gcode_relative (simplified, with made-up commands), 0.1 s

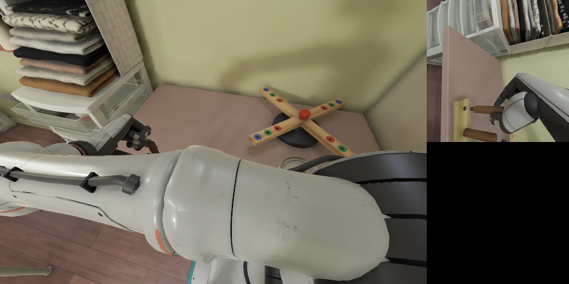R 246 434 147, 41 -49 -77, 81 59 6, 6, tips 21 49 176, 22 87 178, 9 64 90, -14 60 80, -31 59 72. Camera 13 177 558, 61 16 -78, 25 -97 0

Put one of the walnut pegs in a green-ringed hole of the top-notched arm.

G91 G1 X7.6 Y-5.6 Z5.0 A0.0 B0.0 C-0.5 S0.0
